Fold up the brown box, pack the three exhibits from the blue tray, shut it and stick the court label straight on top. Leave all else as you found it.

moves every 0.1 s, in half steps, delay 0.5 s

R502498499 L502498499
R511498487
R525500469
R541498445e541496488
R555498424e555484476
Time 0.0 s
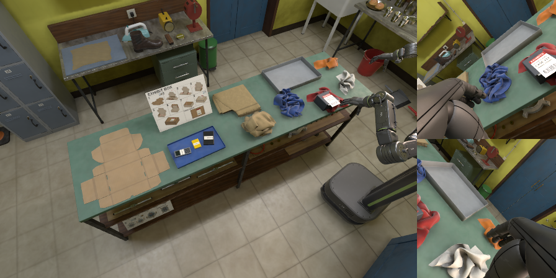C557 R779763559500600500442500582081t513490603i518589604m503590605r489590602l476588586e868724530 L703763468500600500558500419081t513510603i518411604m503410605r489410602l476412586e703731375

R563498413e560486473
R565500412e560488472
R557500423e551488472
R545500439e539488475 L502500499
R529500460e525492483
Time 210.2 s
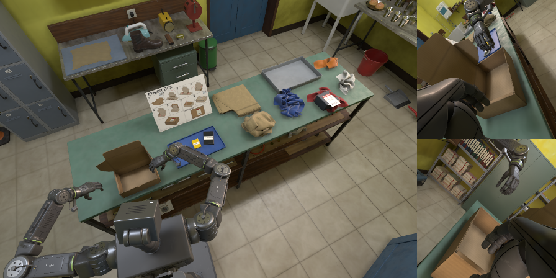C557 R413811393475596490411473464039t512514605i518565606m503565606r490565602l477567592e506774369 L336794350502600505437505423054t513494604i518427605m503427605r490427602l477425592e310748258

hold
hold
hold
hold
R504498498
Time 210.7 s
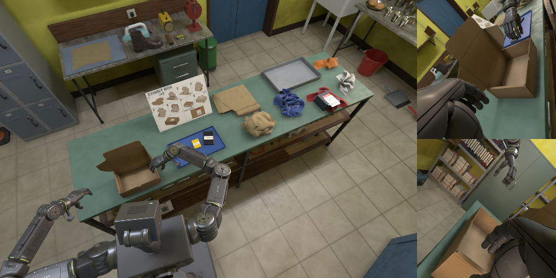C557 R413811393475596490411473464039t512514605i518565606m503565606r490565602l477567592e506774369 L330787341503600508464509407061t512497604i518423605m503424605r490423602l477421590e315734243

R507496496
hold
hold
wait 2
R506508504503498492500
R509516509507498483500
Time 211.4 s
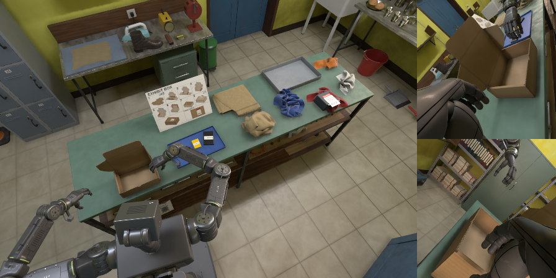C557 R413811393475596490411473464039t512514605i518565606m503565606r490565602l477567592e506774369 L330788340503600508464509407061t512497604i518423605m503424605r490423602l477421590e315734243

R510522511510496477500
R509518509510496479500
R507512505506498486500
hold
hold
R504500498
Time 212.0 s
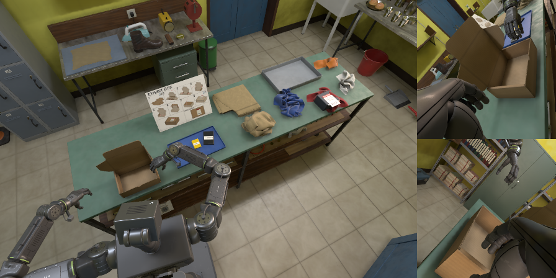C557 R415812394479597491410477463039t512514605i518565606m503565606r490565602l477567592e506774369 L330788340503600508464509407061t512497604i518423605m503424605r490423602l477421590e315734243

hold
hold
R502506499
R504512498
R504516498
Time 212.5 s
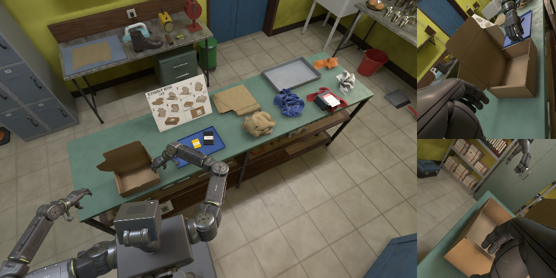C557 R416815395489599495409487461039t512514605i518565606m503565606r490565602l477567592e504772370 L330788340503600508464509407061t512497604i518423605m503424605r490423602l477421590e315734243

R504518498
R502520499
R502524499
R503526501
hold
Rm500499501
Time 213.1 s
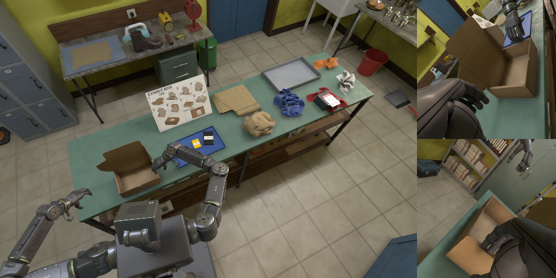C557 R416817395488599495409487461039t512514605i518565605m503565605r490565602l477567592e504773370 L330788340503600508464509407061t512497604i518423605m503424605r490423602l477421590e315734243

R503524501502500495500
hold
hold
hold
R502500499e498488505
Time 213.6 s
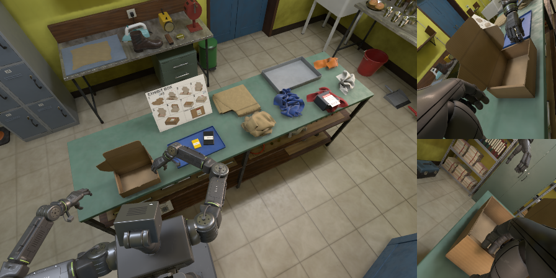C557 R416817395486599495409485461040t512514605i518566605m504566605r490565602l477567592e503774370 L330787340503600508464509407061t512497604i518423605m503424605r490423602l477421590e315734243

R504480498e504476507 Le502508499
R510466497
R521458493
R542456490
R561460491500502500500t500498500i500502500m500502500r500502501l500502500
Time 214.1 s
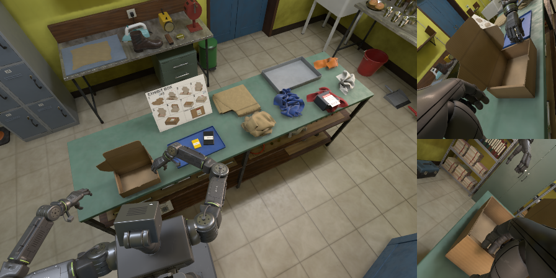C557 R416817395486599495409485461040t512514604i518566605m504566605r490565602l477567592e503774370 L330787340503600508464509407061t512497604i518423605m503424605r490423602l477421590e315734243

R573470503499506498500
R582484516498510496500m500502500r500502500
R596494534500518496500t501496500i500503500m500504500r500503500l500503500
R611502544500524496500t501498500i500502500m500502500r500502500l500502500
R624506553500526496500t500494500i500505500m500505500r500505500l500503500e571480468
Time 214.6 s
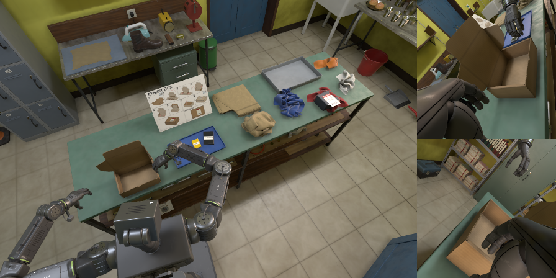C557 R420810394489599496409488461039t512514604i518565605m503565606r490565602l477567592e507769370 L330788340503600508464509407061t512497604i518423605m503424605r490423602l477421590e315735243

R630508557500528496500t500498500i500502500m500502500r500502500
R631508558501530493500t500494500i500506500m500506500r500506500l501503500
R631508558501530493500t500498500i500502500m500502500r500502500l500503500
R632508560501530493500t500493500i500507500m500507500r500507500l500505498
R631508558502530495500t500497500i500502500m500502500r500502500l500503499
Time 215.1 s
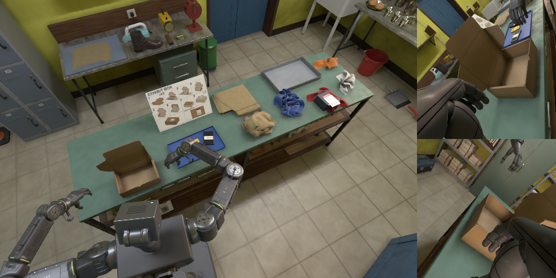C557 R440808400490599497405490472046t513510605i518569605m503569606r489569602l477571592e521767365 L330788341503600508464509407061t512497604i518423605m503424605r490423602l477421590e315735243

R631508558502530495500t500493500i500507500m500507500r500507500l500506498
R631508558501530493500t500497500i500503500m500503500r500503500
R631508558501530493500t500493500i500507500m500507500r500507500l499507497e515486490
R630508559501528493500t500497500i500503500m500503500r500503500l499504498
R624506558502528495500t500494499i500506499m500507499r500506500l499505497
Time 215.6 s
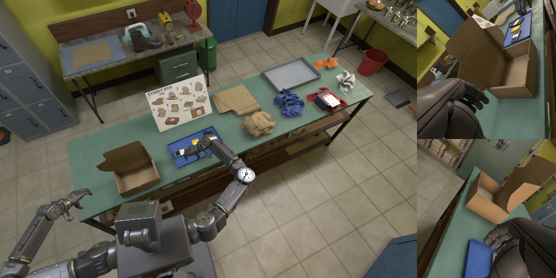C557 R468810413494600498400493493060t512503605i518576606m503576606r489576602l477575592e534763358 L330787340503600508464509407061t512497604i518423605m503424605r490423602l477421590e315735243

R617508552502526495500i500503499m500504499
R596506543502522495500t500495499i500504499m500505500r500505500
R573504532500518496500l500502499
R541502519
R518500509
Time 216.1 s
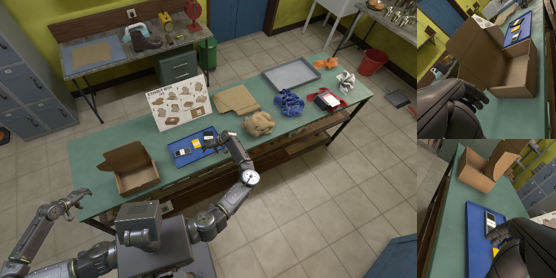C557 R496812426497600499401497515075t512496605i518583606m503583606r489583603l477583588e539761354 L330787340503600508464509407061t512497604i518423605m503424605r490423602l477421590e315735243

hold
hold
hold
hold
hold
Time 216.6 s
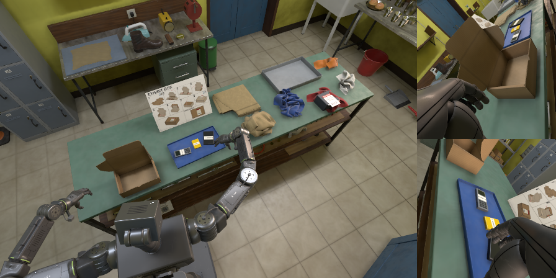C557 R513813433499600499404499528081t512490603i518588605m503589606r489589603l476587586e537761356 L330787341503600508464509407061t512497604i518423605m503424605r490423602l477421590e315735243

R498498496
R496498497
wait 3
B500499501
B501492510
B503479525
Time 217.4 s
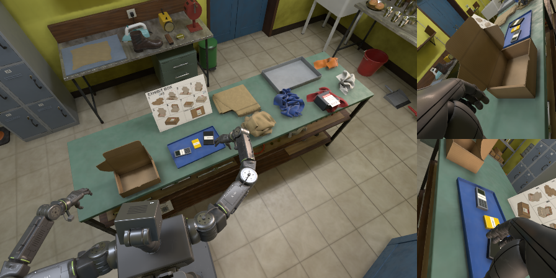C557 R513813434500600500404500528081t512490603i518588605m503589606r489589603l476587586e537761357 L330787341503600508464509407061t512497604i518423605m503424605r490423602l477421590e315735243

B505465542
B508454555
B509448562
B509447563
B508452559
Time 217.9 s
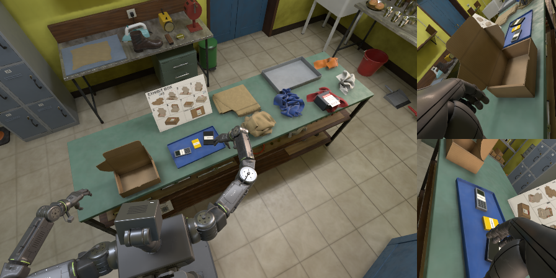C557 R511812436500600500403500526081t512490603i518588605m503589606r489589603l476587586e537761358 L330788339503600508466509406061t512497604i518423605m503424605r490423602l477421590e317735242

R498496496502500499500 B507460549
B504472534
B502487516
hold
hold
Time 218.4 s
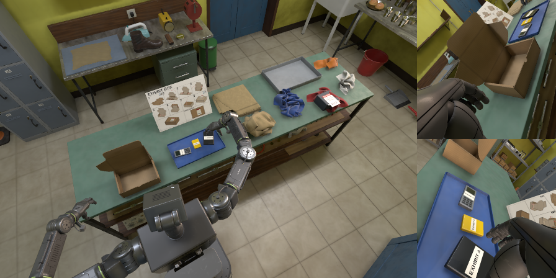C557 R498813460500600499400500505081t512490603i518588605m503589606r489589603l476587586e538761387 L342787327501600508487509401061t512497604i518423605m503424605r490423602l477421590e346735229

hold
hold
R503502501
hold
hold
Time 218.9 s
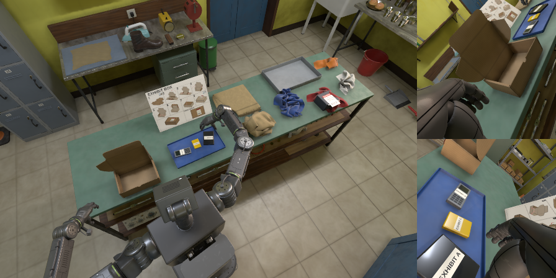C557 R490813469500600500400500496081t512490603i518588605m503589606r489589603l476587586e537761403 L347787322500600509496509400061t512497604i518423605m503424605r490423602l477421590e363735224

hold
R500524491
R502550486500502500500
R503570480
R502574479500502500500
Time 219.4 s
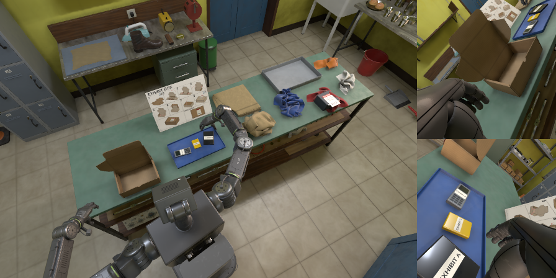C557 R490813468500600500400500497081t512490603i518588605m503589606r489589603l476587586e537761402 L346787322500600509496509400061t512497604i518423605m503424605r490423602l477421590e362735224

R502568483
R501558488
R502548495
R501542497t500502501i500495501m500498500r500498500l500499501
R501528497t500507501i500490501m500493500r500493500l501495503
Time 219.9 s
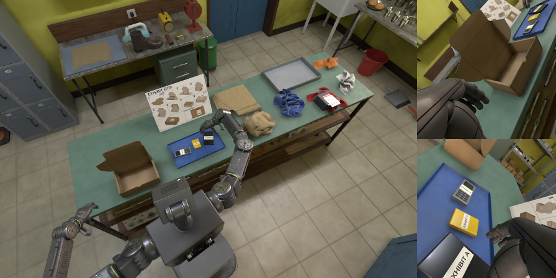C557 R490822466500600500400500497081t512490603i518588605m503589606r489589603l476587586e537764401 L346787322500600509496509400061t512497604i518423605m503424605r490423602l477421590e362735224

Rt500512501i500494501m500489500r500489500l501492504
Ri500501500m500489500r500490499l501492504
Rt501511503i499495501m500501500r500497499l500498501
Rt501524503i499488501m500499500r500497500
R500494500t500534500i499482501m500495500r501494501
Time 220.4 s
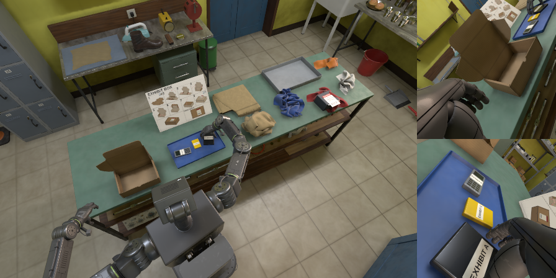C557 R490833465500600500400500498081t512491604i518585605m503587606r489588603l476587586e536770401 L346787322500600509496509400061t512497604i518423605m503424605r490423602l477421590e362735224

R500468500r501493501
R499440498t500533499i500480500m501490500l500498501
R496422493
R493420486e530462498
R484432472500498500500m500491500
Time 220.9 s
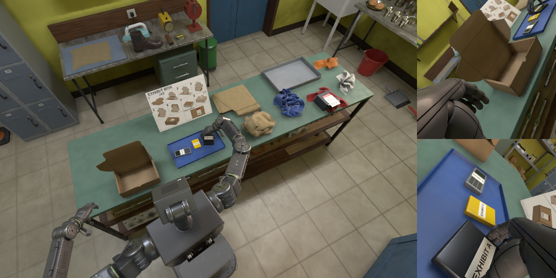C557 R490834464500600500400500498071t513498605i517581606m503582605r489581602l477580590e535770400 L346787322500600509496509400061t512497604i518423605m503424605r490423602l477421590e362735224

R470448459500496500500
R454462436498492501500
R436472416498490501500
R421476395498488501500
R408476379498486501500
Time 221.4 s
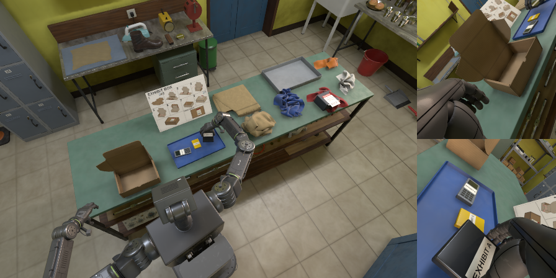C557 R489824464500600500400500498070t513499605i518581605m504581606r489581602l477579590e540766400 L346787322501600509496509400061t512497604i518423605m503424605r490423602l477421590e363735224

R401474369499486503500t499532499e506488499
R399474365499486503500
R399474365499486503500
R398474363498484501500
R399474365498484501500
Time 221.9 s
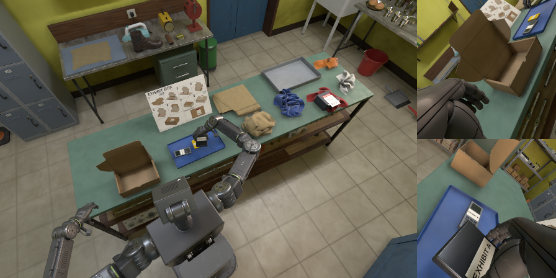C557 R477815448501600500400501491070t513499605i518581605m503581606r490581602l477578590e547761397 L346787322501600509496509400061t512497604i518423605m503424605r490423602l477421590e362735224

R398474368498484501500
R403478377499486503500
R407480390499488503500
R407486406498490501500e411514528
R398490420500492500500
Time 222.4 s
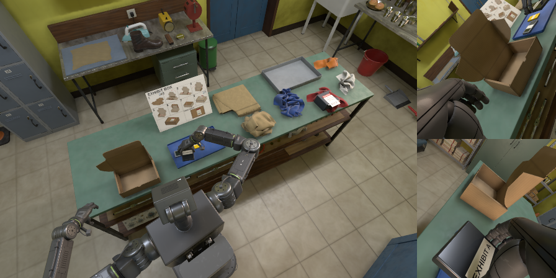C557 R455810420501600500402501481069t513499605i518581605m503581606r490581602l477578590e546760398 L346788322500600509496509400061t512497604i518423605m503424605r490423602l477421590e362735224

R380494429500492500500
R364496433501492502500
R352498432499492503500
R352498435499494503500
R357498445501494502500t499531499e351502478
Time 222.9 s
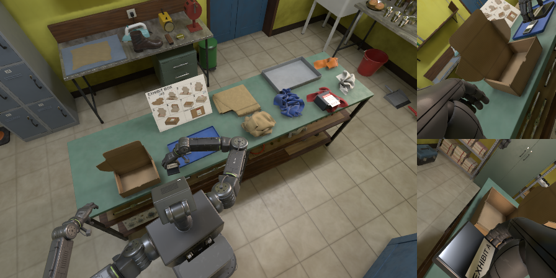C557 R433806396501600500404500472069t512499605i518581605m503581606r490581602l477578590e531764404 L346788322500600509496509400061t512497604i518423605m503424605r490423602l477421590e362735224

R366498459e363496469
R366500477e369492460
R367502490e375492450
R381504501
R403508507
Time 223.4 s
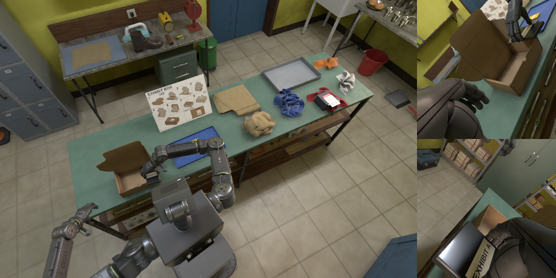C557 R403806383501600499406501467069t512499605i518581605m503581606r490581602l477578590e500768406 L346788322501600509496509400061t512497604i518423605m503424605r490423602l477421590e363735224

R436516515
R463522519
R486518516
R497510511
hold
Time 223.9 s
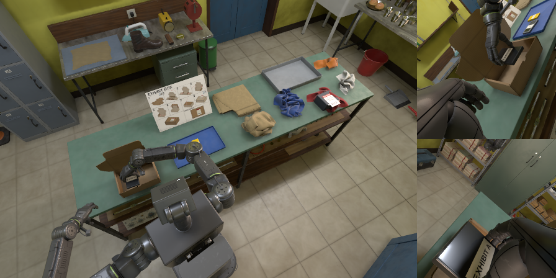C557 R375807379502600500406501465070t512498605i518580605m503581606r490581602l477578590e472766398 L346788322501600509496509400061t512497604i518423605m503424605r490423602l477421590e363735224

hold
hold
hold
hold
R504496500
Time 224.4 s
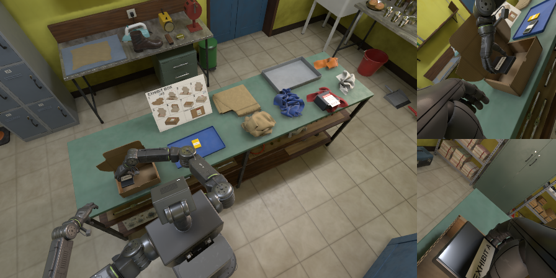C557 R368810382501600500406501465070t512498605i518580605m503581606r490581602l477578590e463767392 L346788322501600509496509400061t512497604i518423605m503424605r490423602l477421590e363735224

R507496501t501531500r499493501
hold
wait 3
R502520499
R502544499
R504564498
